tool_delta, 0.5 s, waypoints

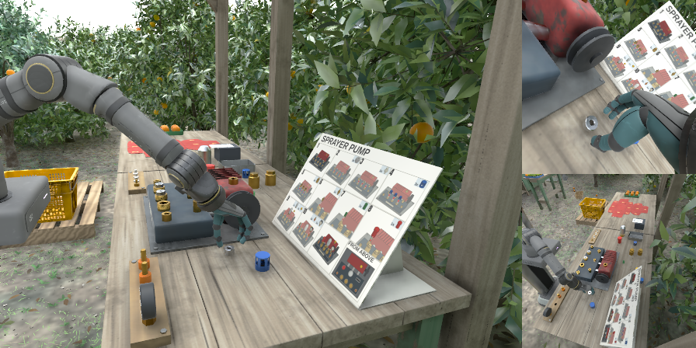R -61 369 741, 0 100 0, 86 0 51, 41, tips 13 13 105, 20 66 105, 5 66 105. Base. Camera 412, 1 27 96, 100 -3 0

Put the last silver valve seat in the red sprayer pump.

R505503512499500500499t499500500i500500500m500501500 B500500500
